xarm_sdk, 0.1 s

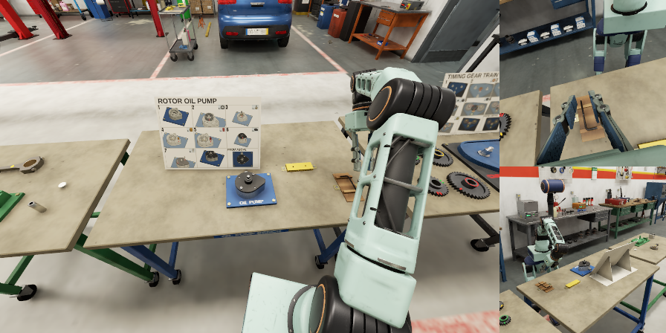R 493 -149 141, -64 -20 -75, -31 95 0, 30. Base. Head 12 48. Camera -3 151 601, 66 14 -74, 21 -98 0
arm.set_servo_cartesian([492.8, -149.0, 141.4, 179.9, -41.8, -162.2])
arm.set_gripper_position(185)
base.move(0.0, 0.0, 0.0)
head.move(11.9, 48.0)

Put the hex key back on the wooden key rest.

finish()
